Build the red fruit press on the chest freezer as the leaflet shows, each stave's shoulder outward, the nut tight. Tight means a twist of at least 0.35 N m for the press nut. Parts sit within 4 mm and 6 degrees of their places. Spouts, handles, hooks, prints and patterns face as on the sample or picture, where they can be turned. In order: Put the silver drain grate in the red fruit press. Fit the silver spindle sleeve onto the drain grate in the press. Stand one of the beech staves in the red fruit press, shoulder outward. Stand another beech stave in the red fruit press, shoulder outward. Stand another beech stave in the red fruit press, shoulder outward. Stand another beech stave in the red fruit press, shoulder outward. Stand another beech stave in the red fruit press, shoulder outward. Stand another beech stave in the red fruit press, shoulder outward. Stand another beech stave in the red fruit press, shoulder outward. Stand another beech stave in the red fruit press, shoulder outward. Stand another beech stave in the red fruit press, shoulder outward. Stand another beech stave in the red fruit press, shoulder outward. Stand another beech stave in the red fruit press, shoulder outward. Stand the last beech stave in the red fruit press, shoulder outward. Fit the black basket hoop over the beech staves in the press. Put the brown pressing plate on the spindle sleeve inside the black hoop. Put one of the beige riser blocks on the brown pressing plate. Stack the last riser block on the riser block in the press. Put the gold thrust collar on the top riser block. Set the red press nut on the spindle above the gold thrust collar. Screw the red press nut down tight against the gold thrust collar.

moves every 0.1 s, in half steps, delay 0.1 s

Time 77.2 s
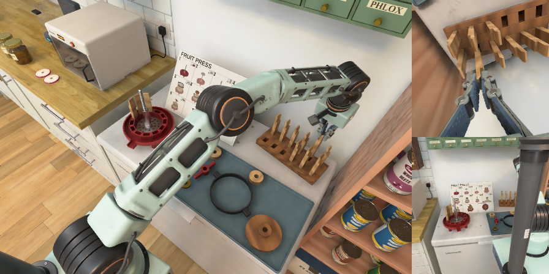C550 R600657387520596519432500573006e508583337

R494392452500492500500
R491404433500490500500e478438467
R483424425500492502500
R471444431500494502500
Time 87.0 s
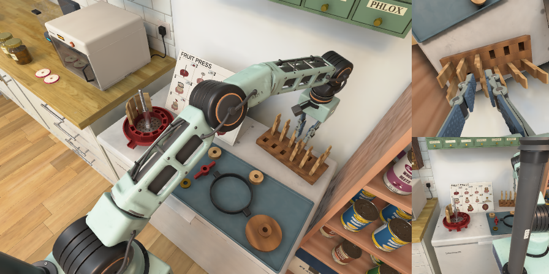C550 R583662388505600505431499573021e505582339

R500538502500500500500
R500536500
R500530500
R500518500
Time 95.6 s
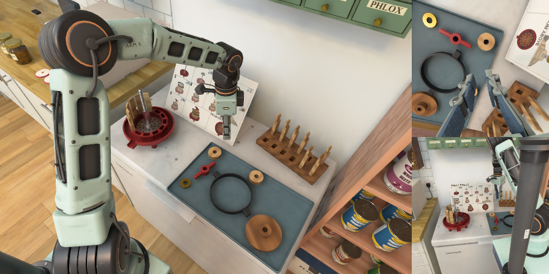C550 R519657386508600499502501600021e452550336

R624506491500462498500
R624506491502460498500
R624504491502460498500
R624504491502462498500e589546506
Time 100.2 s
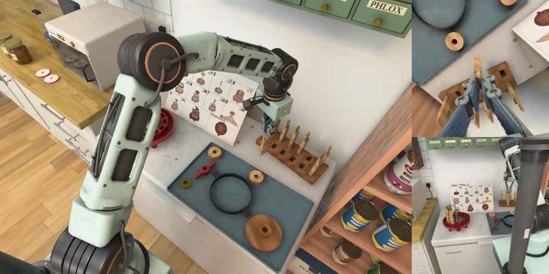C550 R548659388509599505451500587006e473557339

R377492522498528502500e415478495
R375492521498530502500e416484493
R377494522500530502500e423486488
R379494522500528502500
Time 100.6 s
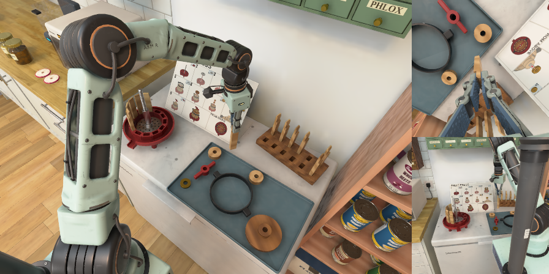C550 R520657393510599503472500596006e454551337

R377492522500528502500
R377492524500528500500
R377494522498530500500
R377494522500530502500
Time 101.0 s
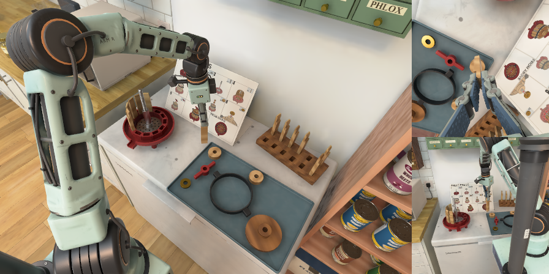C550 R493655398510599501493500600006e438549334

R377492522500528502500
R375492523500530502500
R375494523500530500500e438518493
R377494524500528500500e438520495
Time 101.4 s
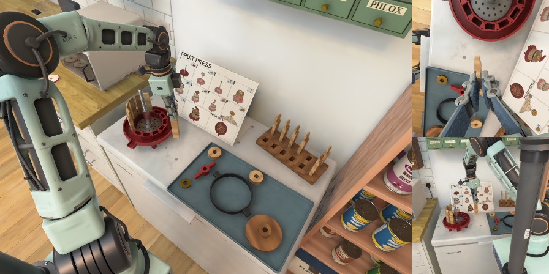C550 R466653404510599497516501599006e425550332

R375494521500528502500e444522497
R388500520500526502500
R403504517502524502500
R434508513502516500500
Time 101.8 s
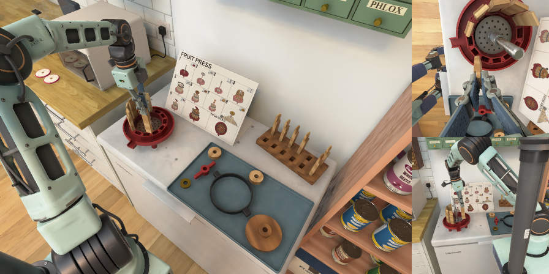C550 R440652409510599495536501593006e413555332

R462512506500510500500
R485508503
hold
hold
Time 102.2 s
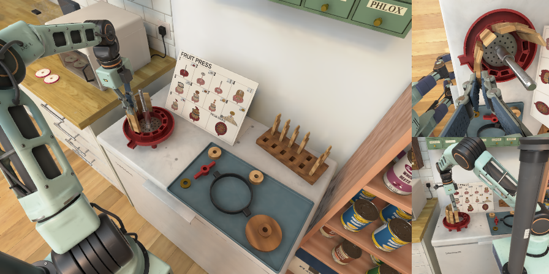C550 R430654411510599494544501590006e408558332

R500500500
R500502500
R502510500502502500500
R502518498
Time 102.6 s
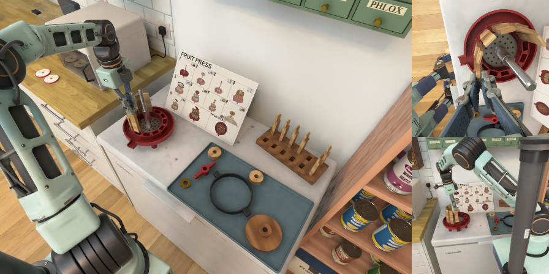C550 R430654411509599494544501590006e408558332

R502520498
R500520500
R500522500
R500526500
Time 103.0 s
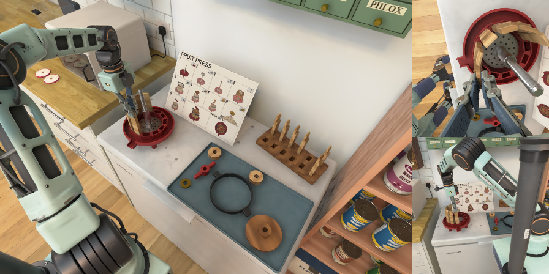C550 R430658411509599495545500589006e408559333

R500524500
R502520500
R502512500
hold
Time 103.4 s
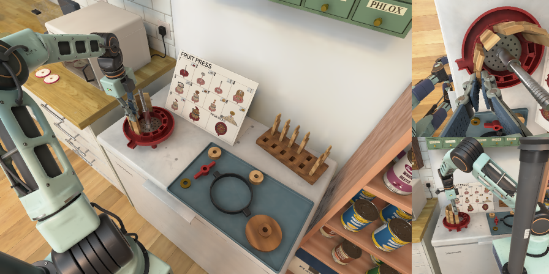C550 R430664411509599495545500589006e407561334

hold
R500502500500500500514
hold
hold
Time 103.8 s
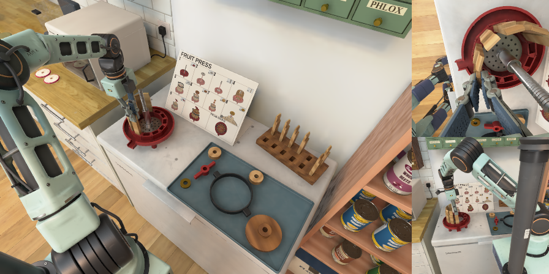C550 R430664411509599495545501589009e408561335

hold
hold
hold
R500492500
R500478500
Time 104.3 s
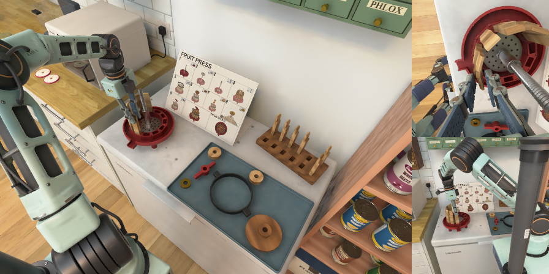C550 R430664411509599495545500589021e408561335

R500464500
R502458500
R517460497
R543472490500498500500
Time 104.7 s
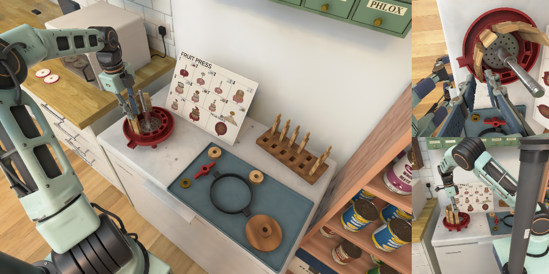C550 R430657411509599495545500589021e409558333

R575486483500494500500
R603494478500490500500e535480497
R617500475500484500500
R622504474500476500500
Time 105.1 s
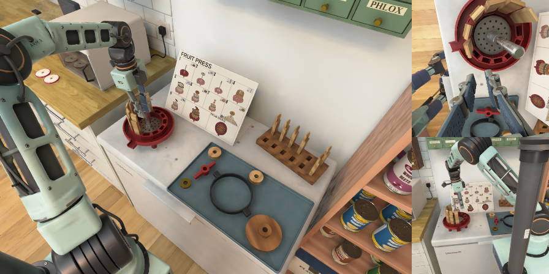C550 R445653407509600496541500591021e415554331

R622504474498474498500
R624506472498474498500
R624506474500472498500
R622506474500472498500
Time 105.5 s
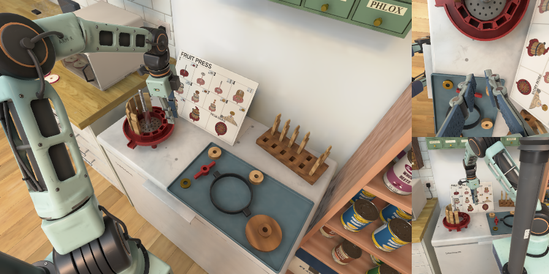C550 R472654401510600497524500597021e427550332

R620506474500472498500e552498513
R622506472498472498500
R624506472498474498500
R624506474500474498500
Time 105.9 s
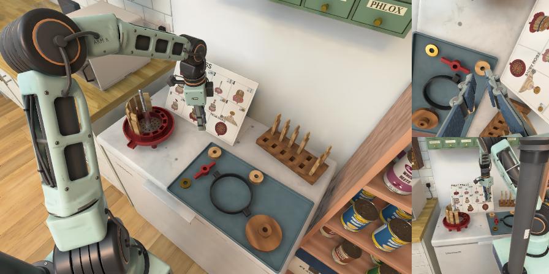C550 R501656394510599500500500600021e444549335

R624506474500472498500
R622504474500472498500
R622504474500472498500
R622506474502472498500
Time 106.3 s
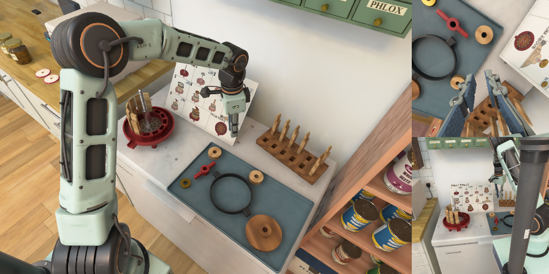C550 R525657389510599502482500598021e456551337

R620506474502474498500
R622504472500474498500e578530508
R622506474500472498500
R624506474501472496500
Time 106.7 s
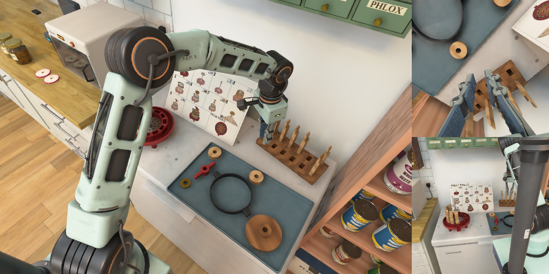C550 R551658382510599504463500593021e474556338

R622506474503472496500
R622504474502472498500
R617504475502474498500
R605506477500478498500
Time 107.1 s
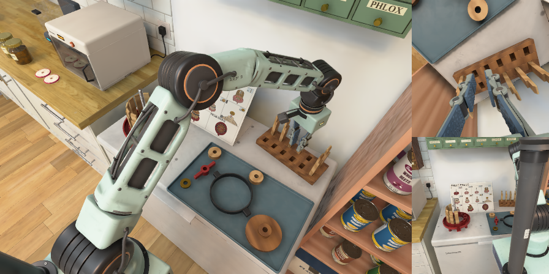C550 R581659376509599508442499581021e500570335

R581504482500482498500
R555502491502488498500
R529500496503494496500
hold
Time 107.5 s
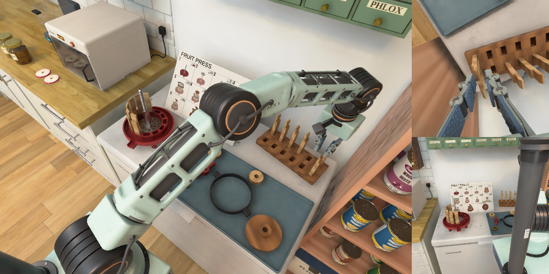C550 R596660372508599509433499574021e510579331

hold
R500500500500500500500
hold
hold
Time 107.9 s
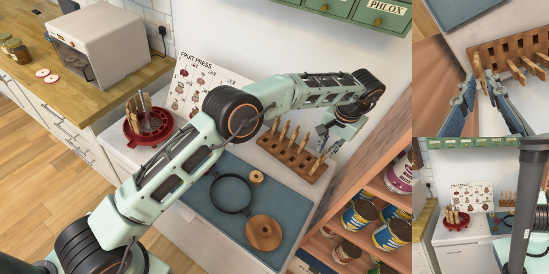C550 R597660372509599510432499573021e511580331

R502512502500498500500
R502526500
R502538500500498500500
R500538500
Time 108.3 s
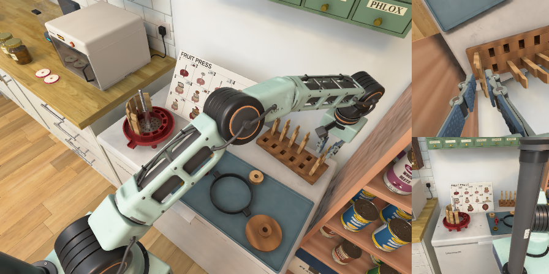C550 R598664372509599510431499573021e512582331

R500536500
R500530500
R500516500
hold
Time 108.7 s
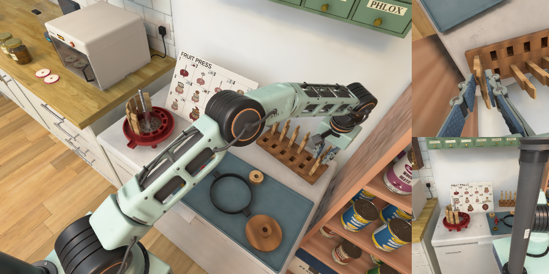C550 R598671372509599510431499572021e512583332

R500500500
R500500500498500500480
hold
R500500500500500500500
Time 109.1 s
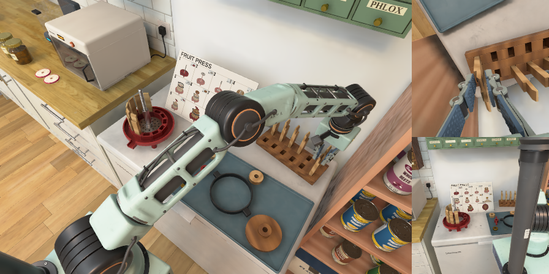C550 R598671372509599509431500572018e512584332

hold
hold
hold
hold
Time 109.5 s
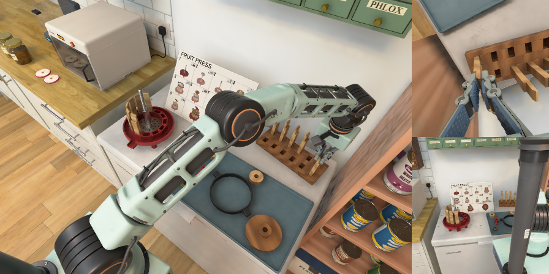C550 R598672372509599509431499572006e512584332

hold
R500486500
R498470500
R494460501
R485462503e483480505
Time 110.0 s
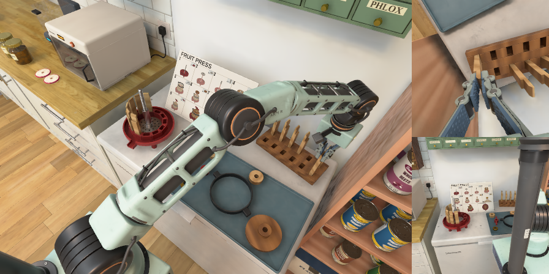C550 R597667372509599510431499572006e512582332

R457468512500502500500
R423476517500504500500
R397480522498508500500
R383486525498510502500
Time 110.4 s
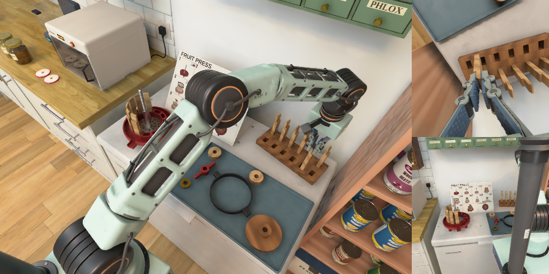C550 R585661375510599510433499574006e503573334

R378490526500514502500
R378492526500516502500
R376492526498516502500e409456504
R376492528498516502500e410462502
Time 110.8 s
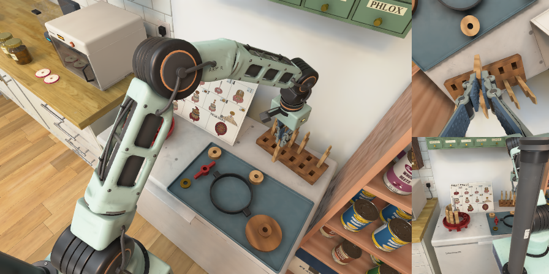C550 R559659381511599509441499581006e483558335

R375492529500516502500e413466494
R376492528500516502500
R376494526500518502500
R376494526498518500500
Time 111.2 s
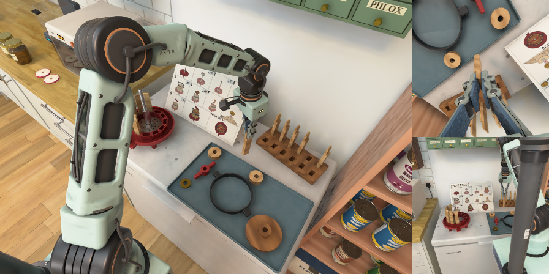C550 R531657387511599507452500587006e463550334

R376492528498516500500
R376492528500516502500
R378492528500516502500
R376492528500516502500
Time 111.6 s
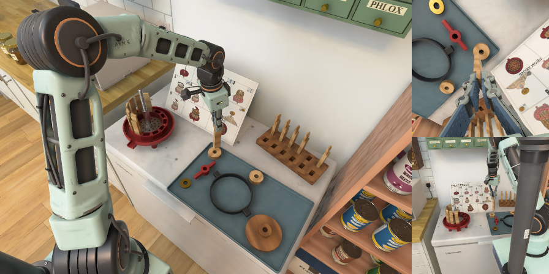C550 R505656393513599505463500593006e448546331

R376492528500516502500e439498487
R378494526500516502500e439504489
R378494526500518500500
R376494528500518500500
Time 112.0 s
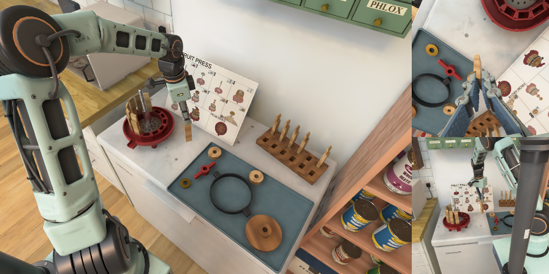C550 R478654399513599503475501597006e434545328

R376494528500516500500
R378496528500516502500
R389498524500514502500
R404502521502512502500
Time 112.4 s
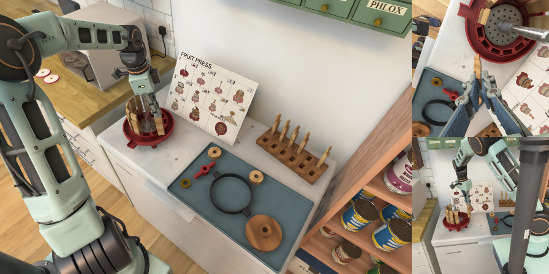C550 R451653406514599501488501599006e422548327

R434508515502510500500
R460512508
R485510503500502502500
R496502501
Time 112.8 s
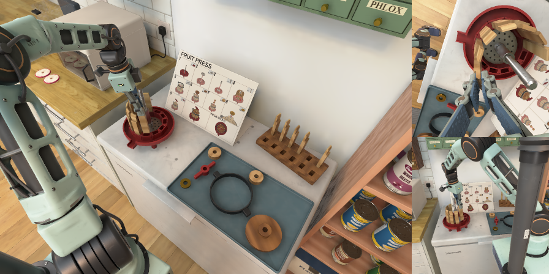C550 R438655409514599500493501600006e416552328

hold
hold
R502510500500502500500
R502520500
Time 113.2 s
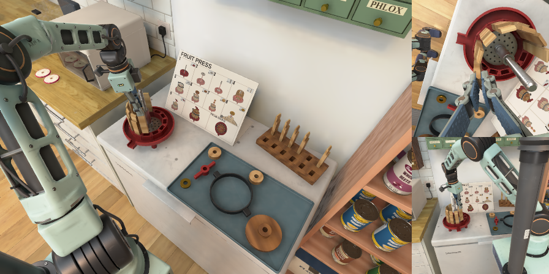C550 R438655409513599500494501600006e416552329

R502522500
R502520500
R500522502
R500526502
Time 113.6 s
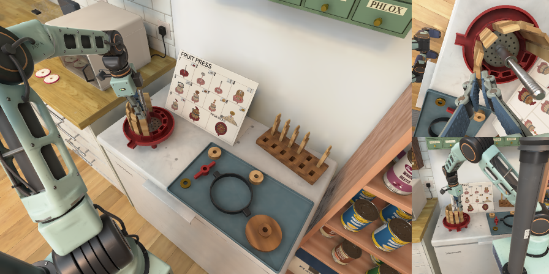C550 R438659409513599500494501600006e415553330

R500524500
R500520500
R500512500e493506505
Re494504501
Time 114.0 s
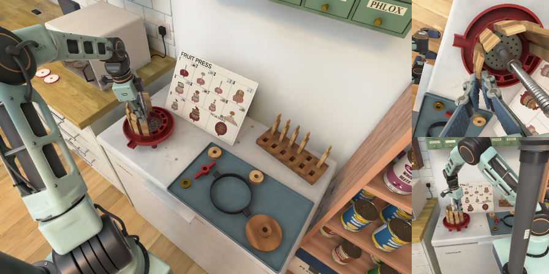C550 R438664409513599500495501600006e415555332

hold
hold
R500502500500500502514
hold
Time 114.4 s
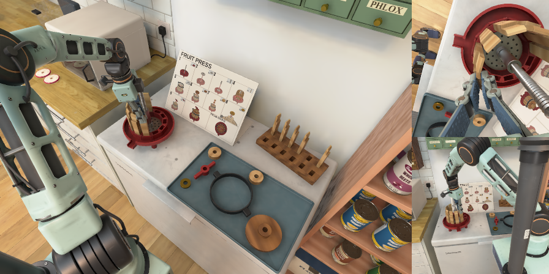C550 R438664409513599500494501600006e414556332

hold
R500500500
R500498500
R500488500
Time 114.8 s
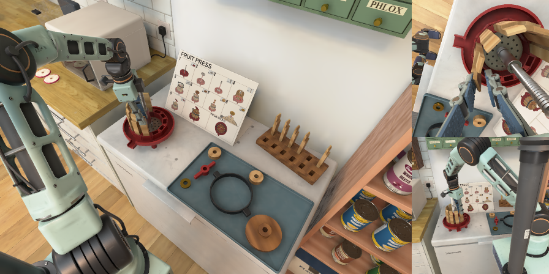C550 R438664409513599500494501600021e414555332

R500472500
R502460498
R508456500
R529464496
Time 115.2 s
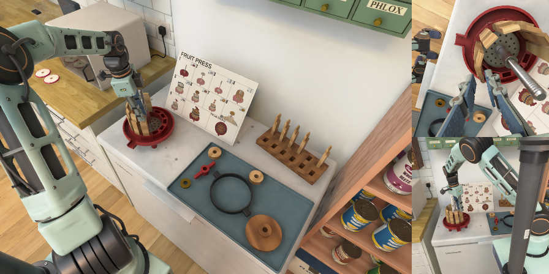C550 R438658409513599500495501600021e415553330

R557478491
R589490486500496498500
R610498484501492496500
R618502481501488496500
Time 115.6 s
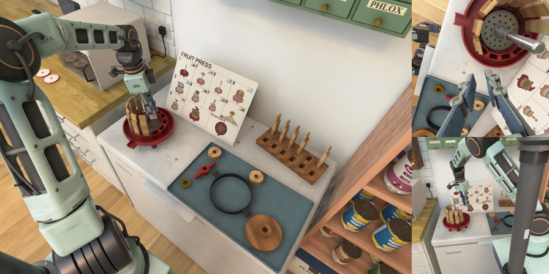C550 R453654406514599501492500600021e421550329

R624504481501486496500e543490509
R624504481501484496500e543494511
R622504480501484496500
R624506481501484494500
